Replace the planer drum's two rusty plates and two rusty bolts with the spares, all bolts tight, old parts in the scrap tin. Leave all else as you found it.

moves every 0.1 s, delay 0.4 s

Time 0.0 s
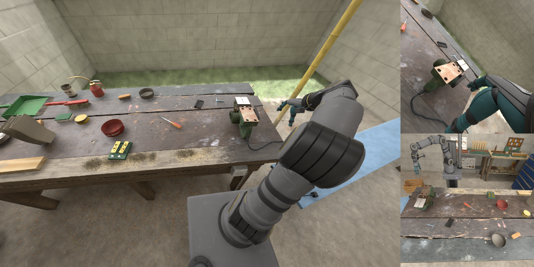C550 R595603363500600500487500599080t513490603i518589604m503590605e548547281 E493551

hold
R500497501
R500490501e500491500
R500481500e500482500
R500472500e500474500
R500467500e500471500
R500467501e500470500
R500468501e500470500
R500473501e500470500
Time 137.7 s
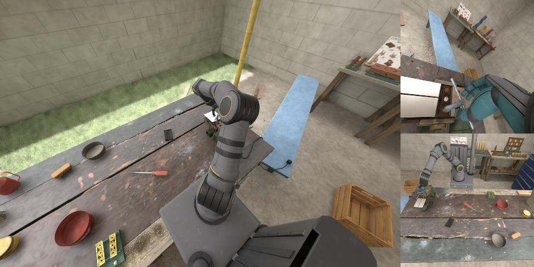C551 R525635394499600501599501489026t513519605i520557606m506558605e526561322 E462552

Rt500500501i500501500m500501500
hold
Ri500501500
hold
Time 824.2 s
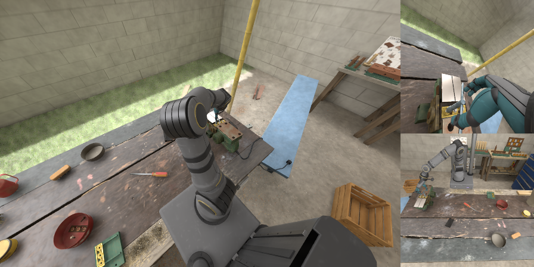C551 R523633393499600496505504600052t512507605i520572605m505572605e494552305 E462552

R502510498500465502500
R501515498
R500517499500498501500
R499514500499521501500
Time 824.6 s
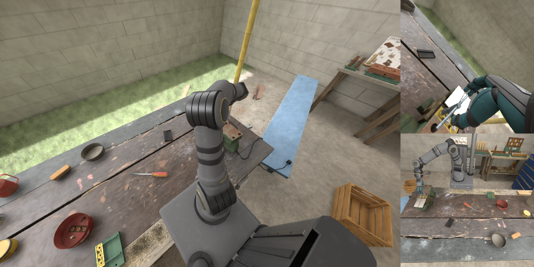C551 R523630394502600500431501572052t512507605i520572605m505572605e505554314 E462552

R498509501499544501500
R498504502500563500500
R499501501500573500500e479477455
R499501501500577500500
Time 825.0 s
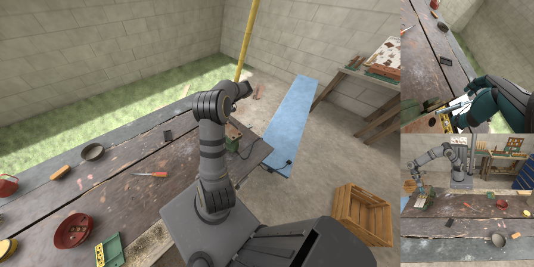C551 R523633393500600501413500549052t512507605i520572605m505572605e508559321 E462552

R500501501500578500500e454497471
R500501502501577500500
R500498504502576499500
R500494505503576498500
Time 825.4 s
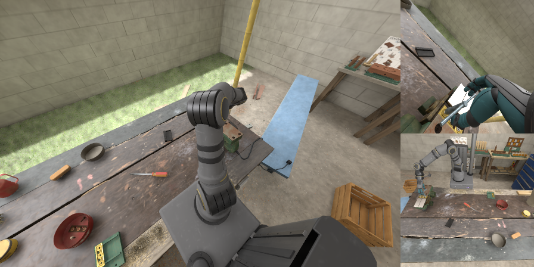C551 R523635394501600499449501586052t512507605i520572605m505572605e504553313 E462552

R499492506503577497500
R499493505503578497500
R500496503501579497500e463593535
R502499501500579497500e492576543
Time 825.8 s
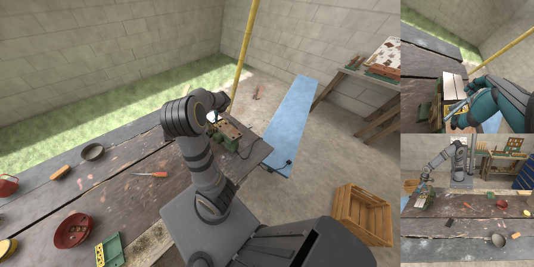C551 R523637393498600496526504596052t512507605i520572605m505572605e487555307 E462552

R503501500500579497500
R503502499499579498500
R503501498499577498500
R503500498499559499500
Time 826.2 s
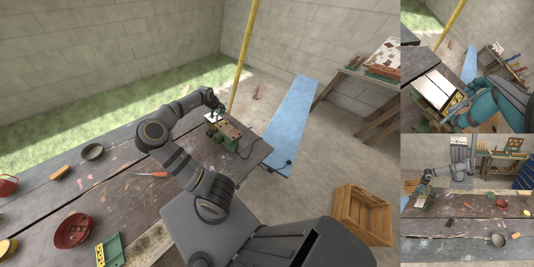C551 R523635395498600500587502549052t512507605i520572605m505572605e463582313 E462552

R503500498499534499500
R501498499499495500500e496501496
R499497500499459501500
R497494501500434500500e456485455
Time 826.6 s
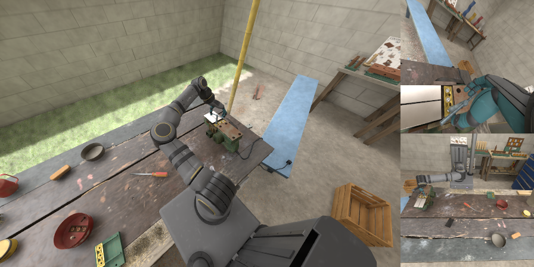C551 R524635395499600501595501470052t512507605i520572605m505572605e469596328 E462552

R497491500500421500500e458470445
R497489499500416499500e471454443
R498488498500414498500e493433446
R499489497501416498500e521415452
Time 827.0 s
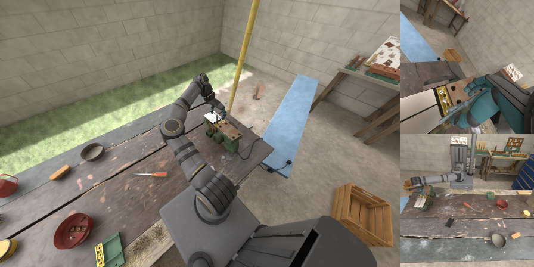C551 R524635395500600500590500456052t512507605i520572605m505572605e472597331 E462552

R500491496501418498500
R501496496501420498500
R500499496501420499500
R500498497502419499500e605445491
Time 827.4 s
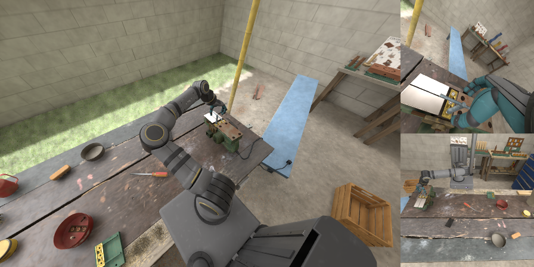C551 R523632395498600500593502537052t512507605i520572605m505572605e462586315 E462552

R500493499503417500500
R500490500504415500500
R500492501504414501500
R501496500503413502500
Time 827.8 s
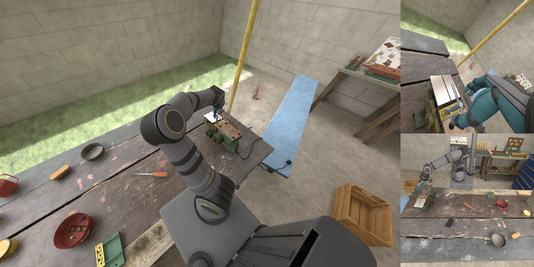C551 R523632394499600497534503594052t512507605i520572605m505572605e483557305 E462552

R502499499501413502500e525539560
R503503498500429502500
R503508497499453502500
R502514497
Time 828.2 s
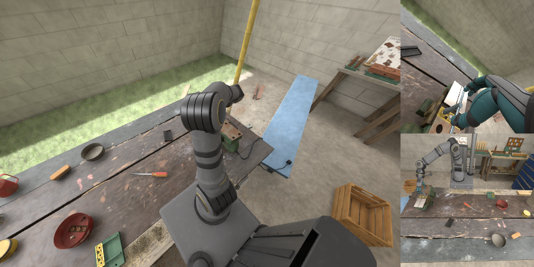C551 R523630394502600498450502587052t512507605i520572605m505572605e503552310 E462552

R501517498
R500516499
R500511500
hold
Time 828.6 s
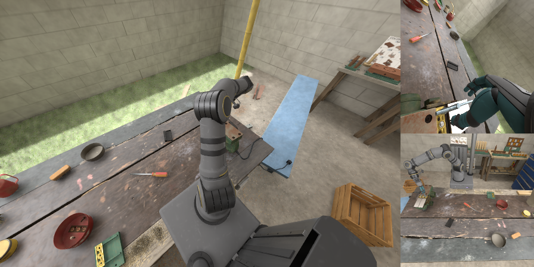C551 R523630393501600501404501527052t512507605i520572605m505572605e509562325 E462552

hold
hold
hold
R499500501500524500500
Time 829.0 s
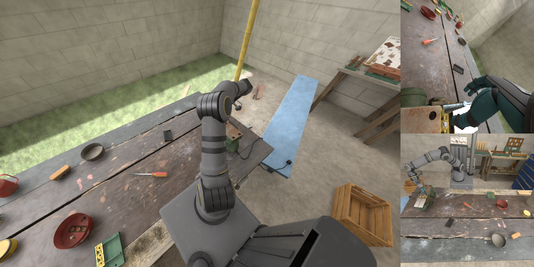C551 R524635393500600501402500519052t512507605i520572605m505572605e510564328 E462552

R498500501500549500500
R497499501500571500500e478465455
R498499501500581501500
R499500501500585501500
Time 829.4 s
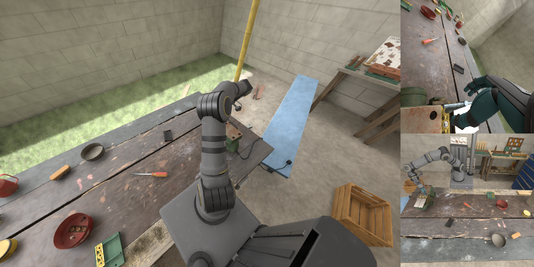C551 R524635393500600500402500519052t512507605i520572605m505572605e510565328 E462552

R500500501500586501500e471479453
R500501501500584500500
R500501502501581499500e422521484
R500498504503578498500
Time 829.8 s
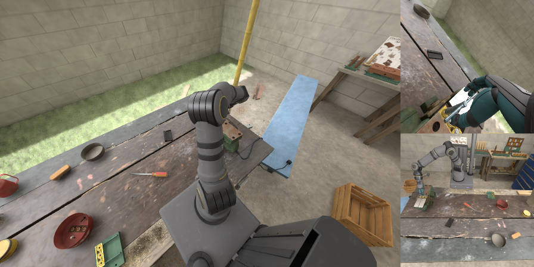C551 R523635394501600500436501577052t512507605i520572605m505572605e505556318 E462552

R500494506504576497500
R499491506504577497500
R499493505502580497500
R500496503501583497500e468595538
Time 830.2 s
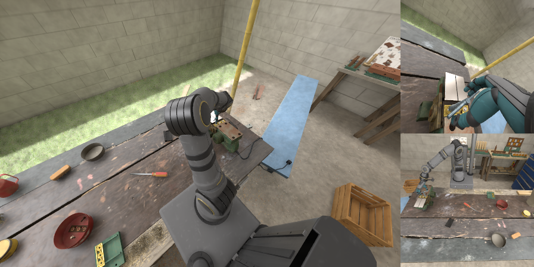C551 R523637393499600496518504598052t512507605i520572605m505572605e493553307 E462552

R502500501500586497500
R503502500499587498500
R503502498499587498500
R504501497498574498500
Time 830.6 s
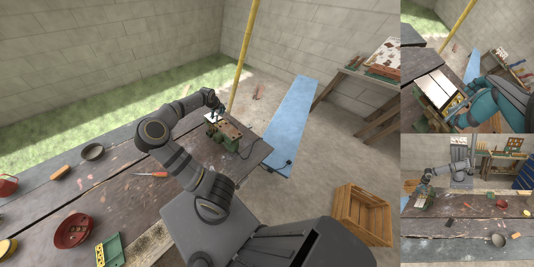C551 R523635395497600500583502556052t512507605i520572605m505572605e465577311 E462552

R503500497498550498500
R502500498498519499500e516506513
R500499499499492500500
R499498500500473500500
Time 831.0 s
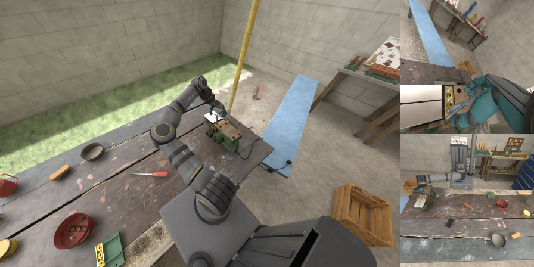C551 R524635395499600502595502470052t512507605i520572605m505572605e467596325 E462552

R499498500500463500500
R498496500500452500500e467490467
R498494500500439500500e466480458
R498491500500427500500e472464451
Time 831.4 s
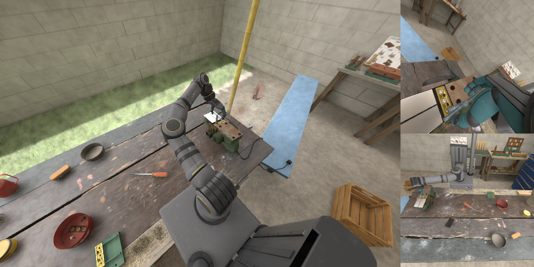C551 R524635395500600500586500449052t512507605i520572605m505572605e475598333 E462552

R498488499500419499500e486443448
R498489498500417498500
R499490497501419498500
R500493496501421498500
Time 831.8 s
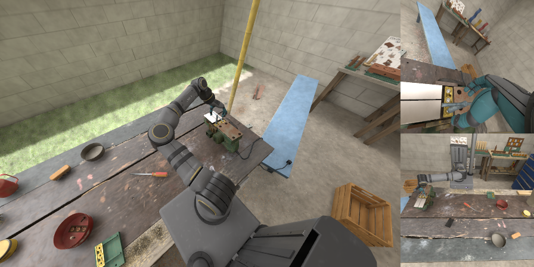C551 R524634395499600500600501498052t512507605i520572605m505572605e466595324 E462552

R501497496501421499500
R501498497501419499500e610432486
R500495498502417499500
R500491500504415500500
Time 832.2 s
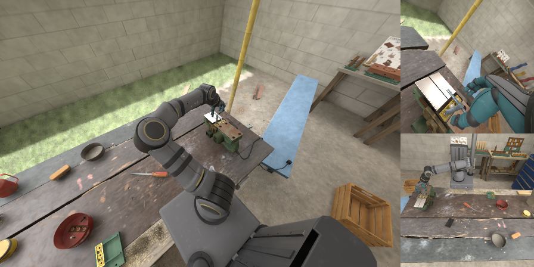C551 R523631395498600499567502574052t512507605i520572605m505572605e465575310 E462552

R500491501504414501500
R501494501503413502500e528525552
R502497500501413502500e524536560
R503501498500421502500
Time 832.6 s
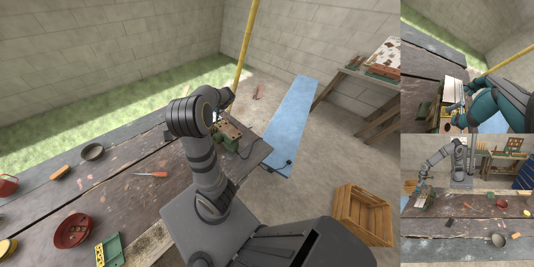C551 R523632393500600496490504599052t512507605i520572605m505572605e494552305 E462552

R503506498499443502500
R503512497
R502516498499486502500
R500517499500502501500
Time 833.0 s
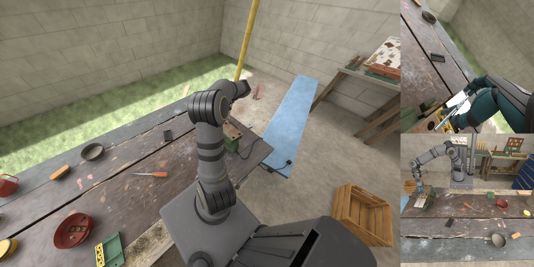C551 R523629394502600500416502554052t512507605i520572605m505572605e505556317 E462552

R499513501500528501500
R498507501500553500500e482475469
R498502501500572500500e477466455
R498500501500581500500
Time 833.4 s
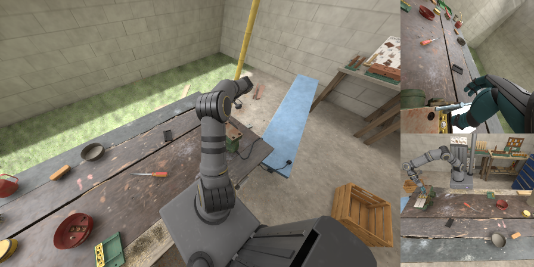C551 R524633393500600500402500519052t512507605i520572605m505572605e510564327 E462552

R499500501500585501500
R500501500500586501500e468482454
R500502500500584500500
R500501502501581499500
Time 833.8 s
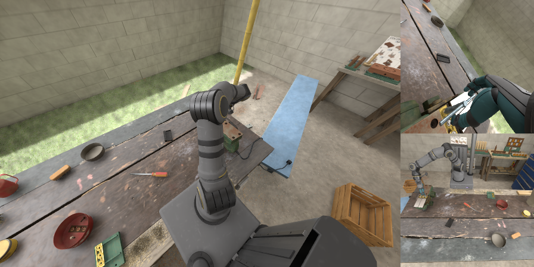C551 R523635394501600500424501564052t512507605i520572605m505572605e506559321 E462552

R500497505503579498500
R500493506504578497500
R499492506503580497500
R499494505502582497500e444604531
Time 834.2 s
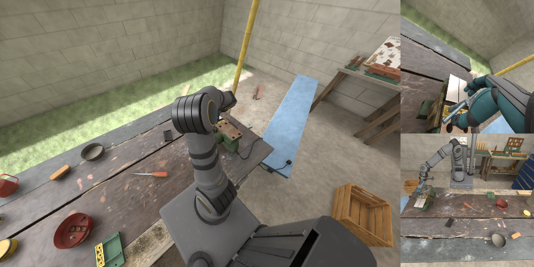C551 R523637393499600496501504600052t512507605i520572605m505572605e497552308 E462552

R501497503501585497500e477590541
R502500501500586497500
R503501499499587497500
R504502498499586498500e549531558
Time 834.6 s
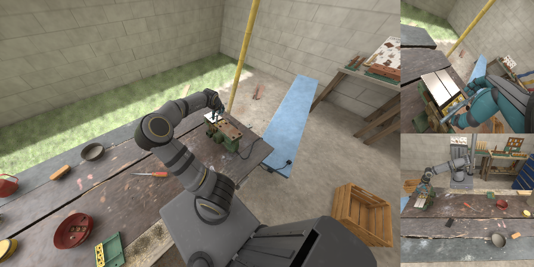C551 R524636395497600499574503568053t512507605i520572605m505572605e468571309 E462552

R504501497498567498500
R503501497498543499500
hold
hold
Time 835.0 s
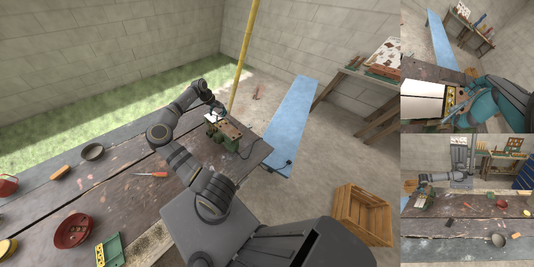C551 R524635395498600501599502486053t512507605i520572605m505572605e464594322 E462552

hold
hold
R499498501500475500500
R498497502500450500500
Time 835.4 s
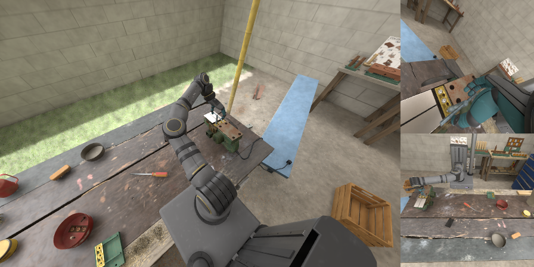C551 R524636395500600501581500442052t512507605i520572605m505572605e475599334 E462552

R497494501500428500500e451483451
R497491499500419499500e456471444
R498489498500415498500e471454443
R499488497501414498500e493432446
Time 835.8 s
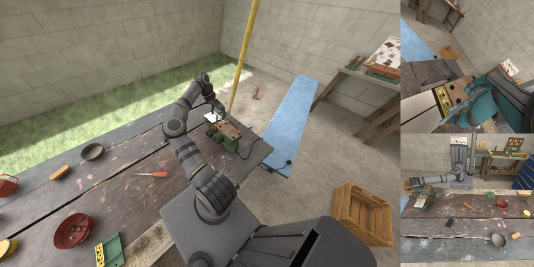C551 R524636395499600500586501449052t512507605i520572605m505572605e475599333 E462552

R499489497501415498500
R500491496501417498500
R501495496501418498500
R501498496501419499500
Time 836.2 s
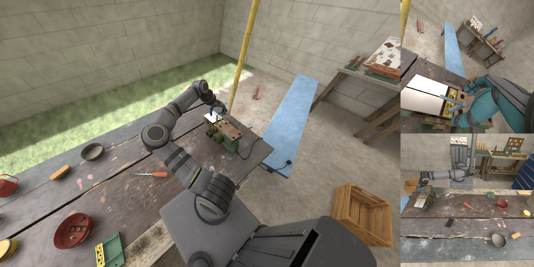C551 R523633395498600500596502528052t512507605i520572605m505572605e463591319 E462552

R500497497502418499500e603448494
R500493499503416500500
R500491500504414500500
R501493501504413501500
